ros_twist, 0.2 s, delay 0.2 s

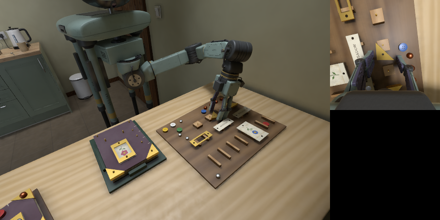R 684 122 891, -8 -24 -97, -96 29 0, 58. Base. Camera 1003 -375 1324, -66 48 -58, 64 76 -10

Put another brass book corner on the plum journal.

twist: {linear: {x: 0.000, y: 0.000, z: 0.000}, angular: {x: 0.00, y: 0.00, z: 0.00}}
gripper: {position: 0.042}
cmd_vel: {linear: {x: 0.000, y: 0.000}, angular: {z: 0.00}}
